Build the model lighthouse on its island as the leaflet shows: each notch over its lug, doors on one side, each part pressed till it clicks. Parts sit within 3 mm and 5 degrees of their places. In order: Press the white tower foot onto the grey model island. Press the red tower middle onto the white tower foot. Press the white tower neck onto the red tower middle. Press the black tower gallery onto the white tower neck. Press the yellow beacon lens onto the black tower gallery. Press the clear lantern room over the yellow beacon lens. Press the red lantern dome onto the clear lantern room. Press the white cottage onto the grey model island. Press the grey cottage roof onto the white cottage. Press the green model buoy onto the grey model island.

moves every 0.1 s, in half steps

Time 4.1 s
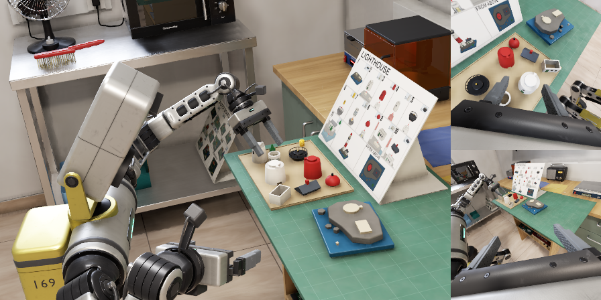C527 R484661478540542582591495458110e434702417 L512708654547573450427500431067e423700673

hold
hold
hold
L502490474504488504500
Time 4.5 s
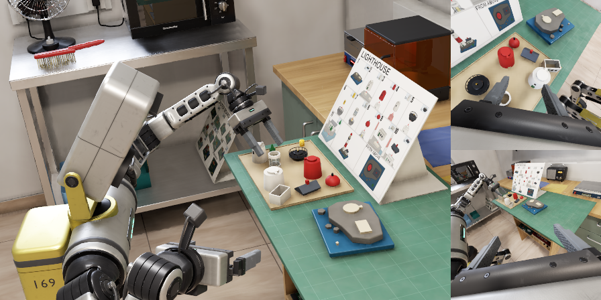C527 R484661478540542582591495458110e434702417 L512708654547573451427500431067e423700673

L502484448507478509500
L501498434511472513500
L503524436511470515500
L503554454509476511500
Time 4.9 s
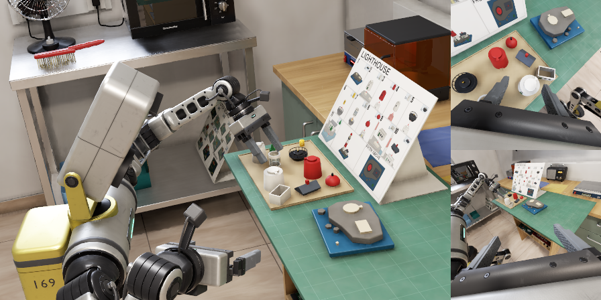C527 R484661478540542581591495458110e434702417 L513708641548581466442500419067e424699673

L502574476506484506500
L499572492
L498554498
L500528500
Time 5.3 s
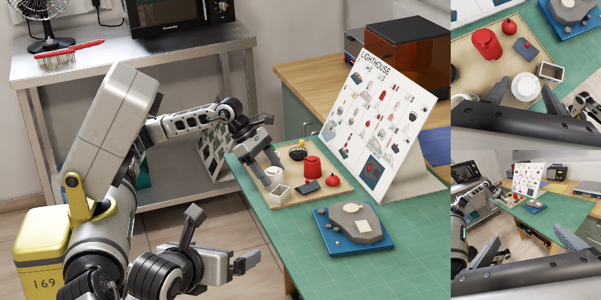C527 R484661478540542581591495458110e434702417 L513722638548583471448500415067e420696674

hold
hold
hold
L500500500500500500460
L500500500500500500460
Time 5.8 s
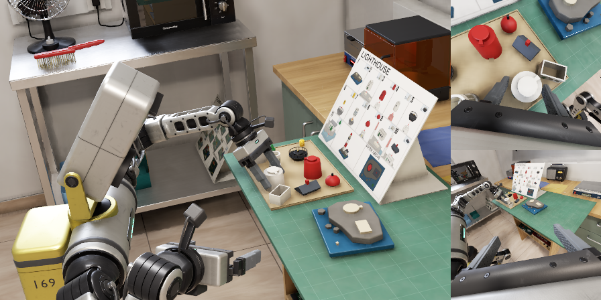C527 R484661478540542582591495458110e434702417 L513723638548583471448500415067e420696674

L500500500500500500460
L500500500500500500490
L500484500500500500490
L500454498500500500490
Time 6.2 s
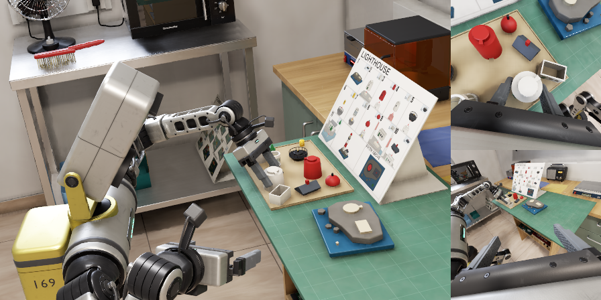C527 R484661478540542582591495458110e434702417 L513722638548583471448500415054e420697674

L507440492500492502500
L515444481500480502500
L524458472500470500500
L529472466500466498500
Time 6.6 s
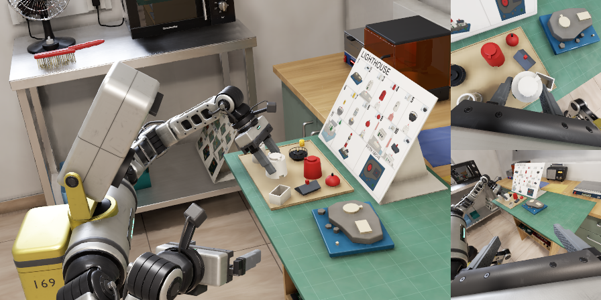C527 R484661478540542581591495458110e434702417 L516711635551583477459500409054e431703671

L531484462500464500500
L531492460500464500500
L533496460500464500500
L531500462500462500500
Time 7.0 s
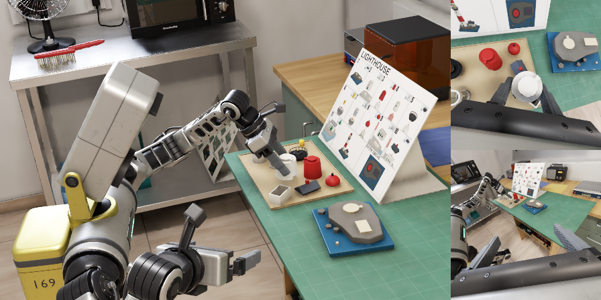C527 R484661478540542581591495458110e434702417 L523708626555583492485500401054e446706665

L531502462500462500500
L529504460500464498500e557492466
L529504460500464498500e553482468
L529504462500464500500e553480464
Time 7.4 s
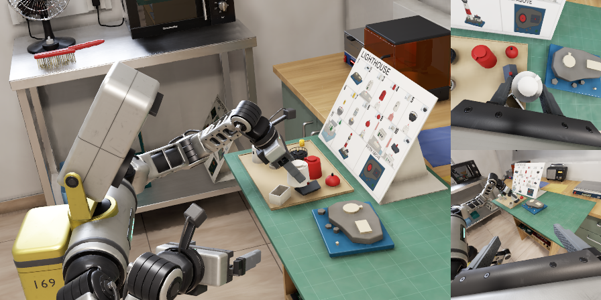C527 R484661478540542581591495458110e434702417 L529709618556583508513500401054e459705658

L529504462500464500500e553476460
L529504460500462500500e551474458
L529504460500462500500e550470456
L527504460500464500500e546470453
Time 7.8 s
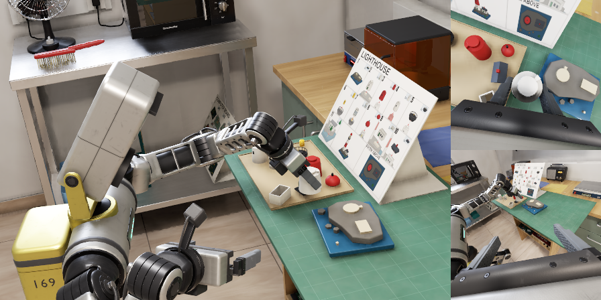C527 R484661478540542581591495458110e434702417 L535710609551583523540501408054e470699648

L527504460500464500500e544470449
L527504460500464498500e542472443
L525506462500466498500e536470447
L521508465500470500500e530474450
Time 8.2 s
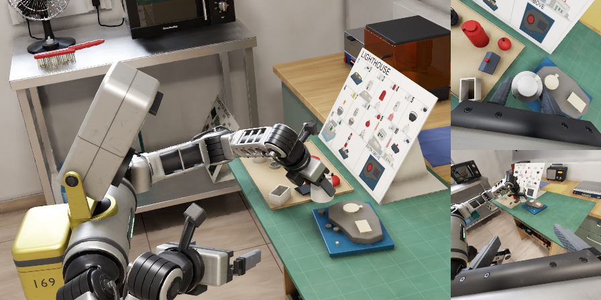C527 R484661478540542581591495458110e434702417 L541711601543583536563501422054e479693636

L516510477500478500500e519478467
L509506487498488500500e509484485
Le500492496
L500500498
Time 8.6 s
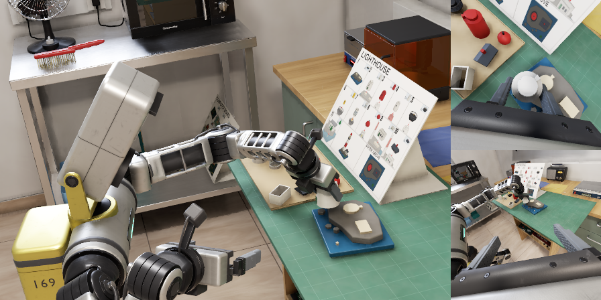C527 R484661478540542581591495458110e434703417 L543713597539583540571500430054e482689631

hold
hold
L529500488e505478484
L556502478e515462461
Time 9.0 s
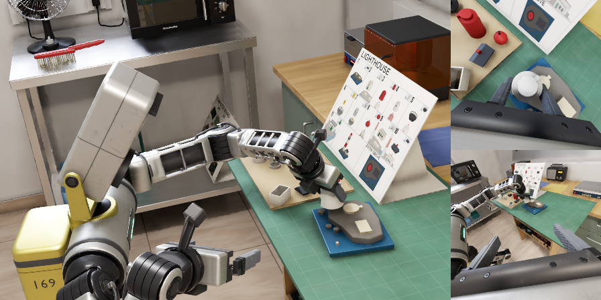C527 R484661478540542581591495458110e434702417 L547713596539583540571500430054e482687630

L560502476e515464455
L550504482
L531506488
L517508493
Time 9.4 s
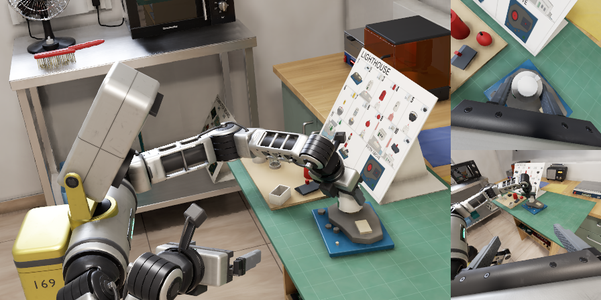C527 R484661478540542581591495458110e434702417 L556714592539583540571500430054e485683621

L506510496
L502512498
L500512500
L500512500
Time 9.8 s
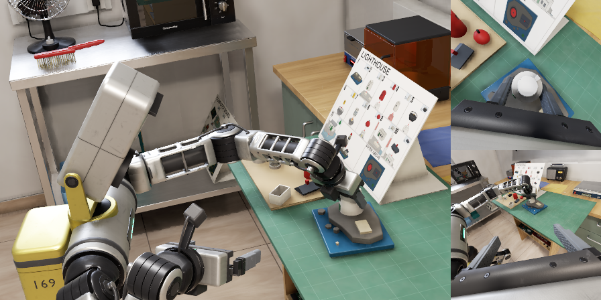C527 R484661478540542582591495458110e434702417 L557716592539583540571500430054e485684621

hold
L500506500500500500500
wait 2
L500510500
L500516500
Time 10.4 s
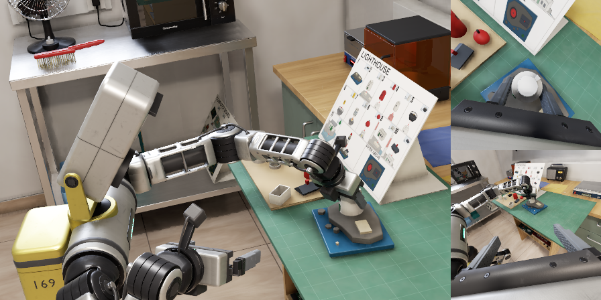C527 R484661478540542582591495458110e434702417 L557716592540582540571500430054e485684621

L500522500
L500528500
L500530500
hold
hold
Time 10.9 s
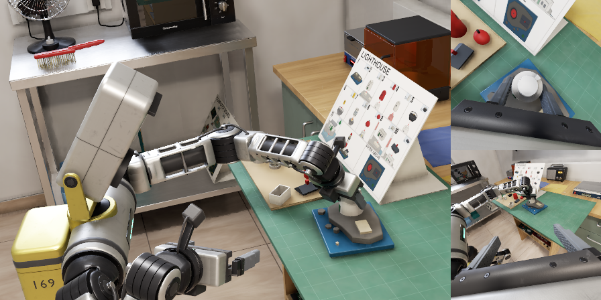C527 R484661478540542582591495458110e434703417 L556716592541582541571500430054e485685621

L500512498
L500498498
L500496498
hold
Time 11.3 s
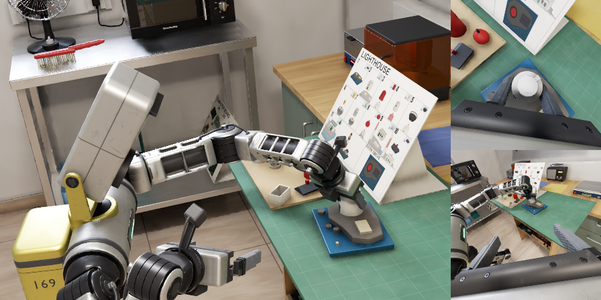C527 R484661478540542581591495458110e434702417 L557716592539583540571500430054e485684621

hold
hold
L500496498500500500515
hold
hold
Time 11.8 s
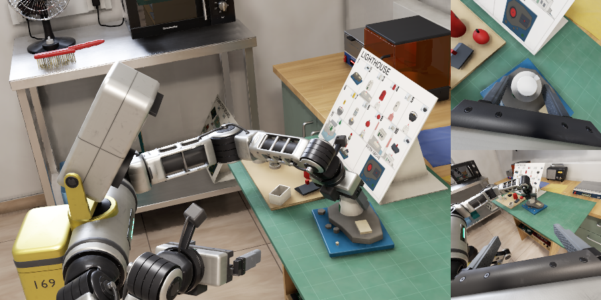C527 R484661478540542582591495458110e434702417 L557716592540583540571500429069e485684621

L500500502
L500484502
L500454502
L499430508500494500500
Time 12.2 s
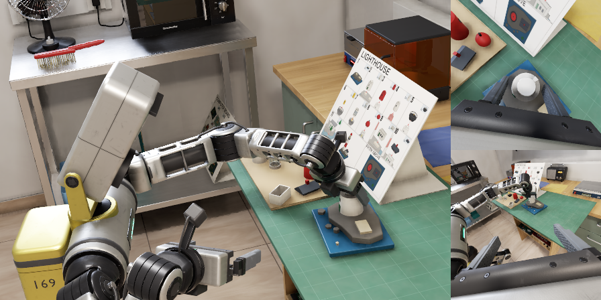C527 R484661478540542582591495458110e434702417 L557711592539583540571500430069e485682621

L500418520502484500500
L503430544502474500500
L505456569502468498500
L505486589500466498500
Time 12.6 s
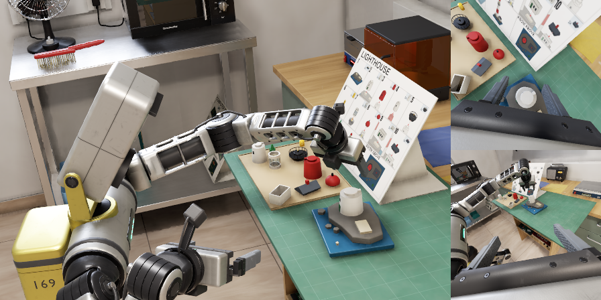C527 R484661478540542582591495458110e434702417 L557697601532582547582500443069e485674618

L503508594500464500500
L495518594502464500500
L483524591502464498500
L471524590502464498500
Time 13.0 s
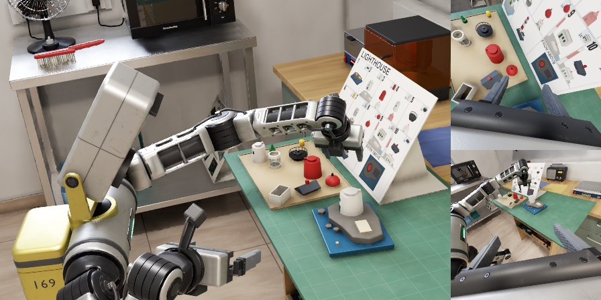C527 R484661478540542582591495458110e434702417 L556700621519582554594500467069e484675623

L459524585502466500500e482502551
L452522579502466500500e472488556
L444522574502464498500e470484556
L447528566500466500500e466484550
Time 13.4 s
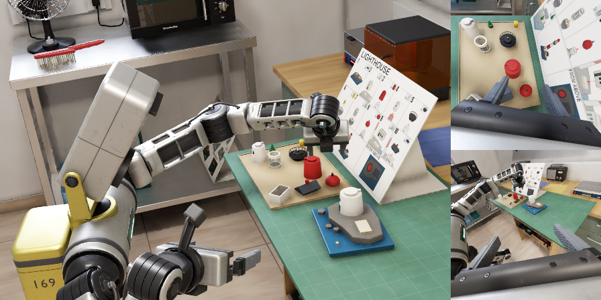C527 R484661478540542582591495458110e434703417 L546705639505581559600500492069e478674635

L454534555500474502500e473484538
L469528536500482500500e480492527
L487514515
hold
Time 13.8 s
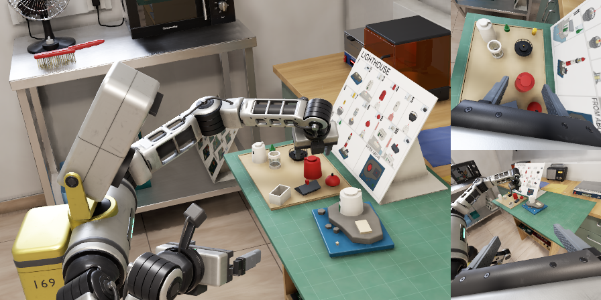C527 R484661478540542582591495458110e434703417 L539711647497581559600499506069e474672641

L500500498
hold
L500516506500500502494
L501544518
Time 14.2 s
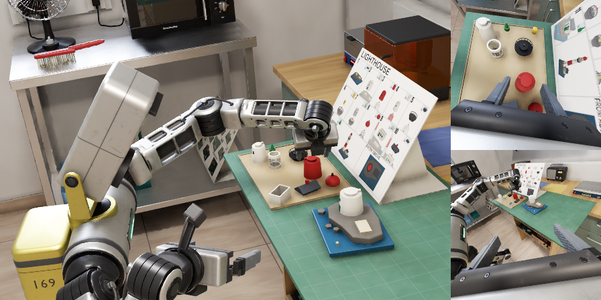C527 R484661478540542582591495458110e434703417 L539713648496581558600500506063e474673641

L500560522
L499556516
L500538506
L500518502
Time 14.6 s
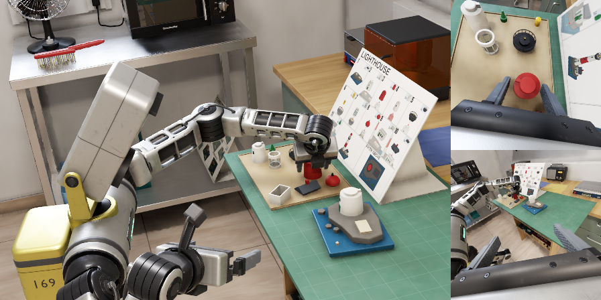C527 R484661478540542582591495458110e434703417 L539723651496581559600501506063e474678643

hold
L500500500
hold
L500500500500500500460
L500500500500500500460
L500500500500500500460
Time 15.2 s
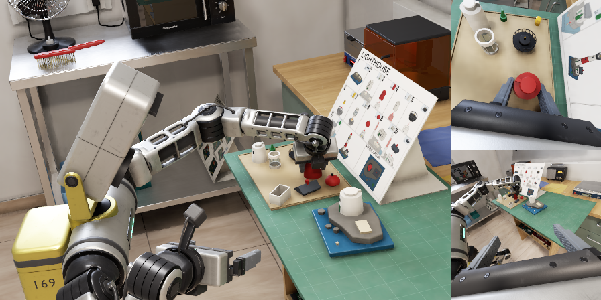C527 R484661478540542582591495458110e434703417 L539724651496581559600501506047e474678643

L500500500500500500490
L502488498500502500490
L502466494500508500490
L505454490500518498500
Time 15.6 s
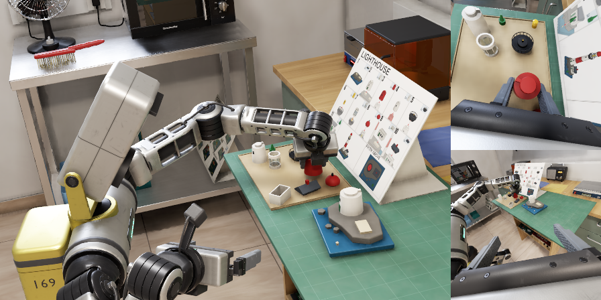C527 R484661478540542582591495458110e434703417 L540719650498581559600500502047e473677643

L507462490500528498500
L509474489500536500500
L509478485500540500500
L509478483500540500500
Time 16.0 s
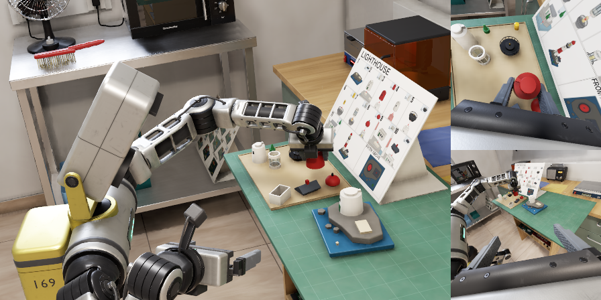C527 R484661478540542582591495458110e434703417 L541713647515581557597500475047e469674647

L509480483500538500500
L511482481500538500500
L512480479500540500500
L510480479500540500500
